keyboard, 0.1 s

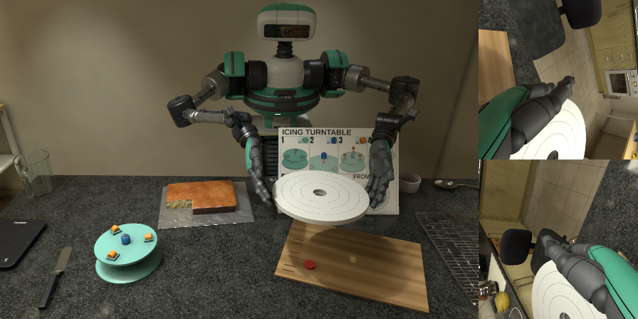R 109 474 807, 83 4 -55, -41 71 -58, 26, tips 69 87 87, 31 123 116, 5 134 119, -21 127 113, -45 107 98. L 306 477 807, -86 3 -51, -38 -70 60, 28, tips 68 -87 86, 31 -126 113, 6 -134 119, -21 -126 114, -45 -106 98. Base. Camera 787, 0 48 88, 100 0 0

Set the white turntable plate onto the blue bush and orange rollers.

L> x1 B -1 -4 0.0
